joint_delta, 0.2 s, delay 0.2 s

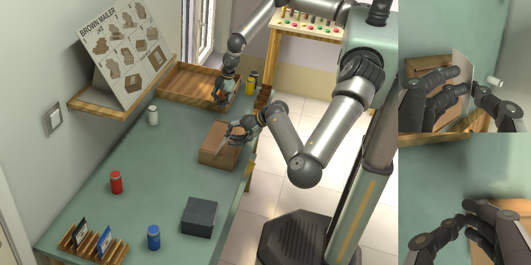R joints 97 13 -125 86 -54 2 -15, 583 -80 954, 14 0 -99, -99 2 -14, 0, tips 0 -7 144, 23 6 146, 0 7 147, -23 6 146. L joints 26 58 -59 136 -32 -75 -74, 466 193 999, 69 1 -72, 72 1 69, 0, tips 0 12 146, 23 -15 147, 0 -1 143, -23 -15 146. Torso joints 868. Base. Camera 244 1423 2023, 21 -75 -63, -95 -31 4

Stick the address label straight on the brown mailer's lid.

R501500500500500501499500t500503498i500500500m500497499r500500500 L327271740455410414330500t500495498i500500500m500507496r500500500 T499 B500500500
